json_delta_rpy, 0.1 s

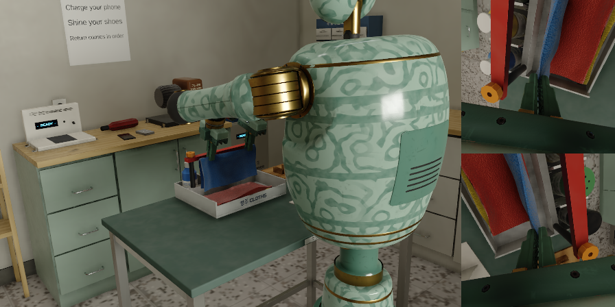R 591 -100 184, 28 0 -96, 96 0 28, 4. L 588 71 184, 28 1 -96, -96 0 -28, 4. Base. Camera -660 855 610, 79 -55 -27, -58 -81 -5

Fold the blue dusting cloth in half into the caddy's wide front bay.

{"right": {"position": {"x": 5.7, "y": -0.2, "z": -5.5}, "rotation": {"roll": 0.0, "pitch": -1.7, "yaw": 0.0}, "grip": 0.00}, "left": {"position": {"x": 5.1, "y": 0.0, "z": -5.5}, "rotation": {"roll": -0.1, "pitch": -1.9, "yaw": 0.0}, "grip": 0.00}}
